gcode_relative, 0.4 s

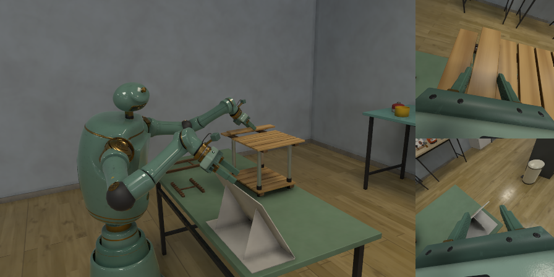R 552 -409 365, 78 -17 -60, -21 -98 1, 66. L 705 433 322, 65 32 -70, 44 -90 0, 57. Base. Camera 486 -1543 828, -2 96 -28, 100 1 -4

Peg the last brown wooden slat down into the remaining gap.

T2 G91 G1 X-3.2 Y-0.4 Z-9.5 A0.9 B-0.4 C0.5 S47.2
